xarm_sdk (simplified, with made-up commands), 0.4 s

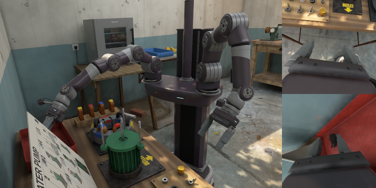R 773 -256 85, 79 16 -60, -34 -70 -63, 49. L 379 333 76, 59 -29 -75, -46 -89 -2, 94. Base. Camera 1074 573 532, -72 -61 -35, -63 77 -5
right.set_servo_cartesian([773.1, -255.7, 85.4, -133.3, -29.6, -53.5])
right.set_gripper_position(447)
left.set_servo_cartesian([379.3, 332.5, 76.3, -178.7, -41.3, -28.2])
left.set_gripper_position(850)
base.move(0.0, 0.0, 0.0)

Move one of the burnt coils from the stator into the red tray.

right.set_servo_cartesian([733.5, -238.2, 143.8, -135.7, -32.7, -47.0])
right.set_gripper_position(446)
left.set_servo_cartesian([378.6, 332.6, 76.7, -178.7, -41.3, -28.2])
